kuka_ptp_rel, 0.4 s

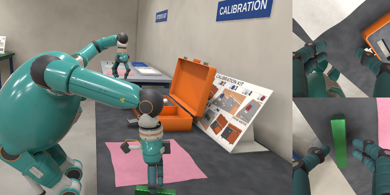R joints 108 122 -97 76 112 -71 -97, 378 -706 50, 13 -5 -99, 32 95 0, 41, tips 0 -30 145, 12 28 147, -12 29 147. L joints 126 97 -64 126 -61 101 20, 382 268 181, 0 -1 -100, 74 -68 1, 53, tips 0 36 145, 12 -34 147, -12 -34 146. Torso joints 340. Base. Camera 216 -1236 441, 21 94 -25, 98 -20 7

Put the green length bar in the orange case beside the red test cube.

R: PTP_REL {A1 -0.12, A2 -0.13, A3 -0.24, A4 -0.04, A5 0.15, A6 0.34, A7 -0.05}
R: GRIP(33.3)
R: SET_thumb({thumb_x 0.0, thumb_y 4.2, thumb_z 0.0})
R: SET_index({index_x 0.0, index_y -4.6, index_z 0.0})
R: SET_middle({middle_x 0.0, middle_y -5.1, middle_z 0.1})
L: GRIP(54.0)
